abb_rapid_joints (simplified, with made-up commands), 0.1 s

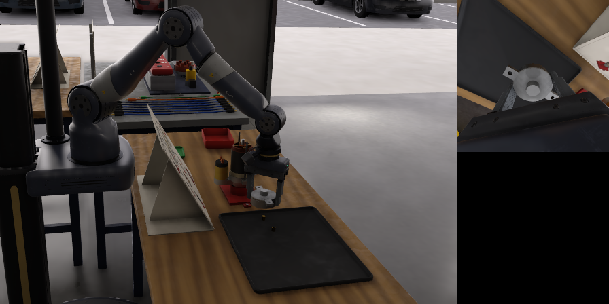R joints 34 54 71 0 55 -85, 501 -299 138, -1 1 -100, -77 64 1, 71. Torso joints 587. Base. Camera 40 -1538 783, 26 90 -36, 97 -26 4
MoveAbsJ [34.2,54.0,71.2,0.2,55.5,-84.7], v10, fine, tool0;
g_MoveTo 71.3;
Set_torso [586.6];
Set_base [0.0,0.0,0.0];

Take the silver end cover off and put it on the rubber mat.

MoveAbsJ [38.3,59.3,65.3,-0.1,55.7,-88.6], v400, fine, tool0;
g_MoveTo 61.4;
